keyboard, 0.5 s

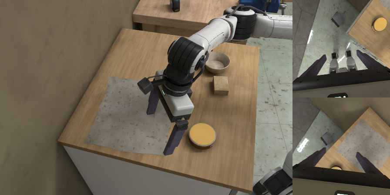R 1 618 389, -23 97 -8, -32 0 95, 128. L 356 551 241, 0 100 0, -47 0 88, 128. Camera 730, -4 77 63, 100 6 0

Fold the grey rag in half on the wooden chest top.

R> a2 f33 s2 e12 x40
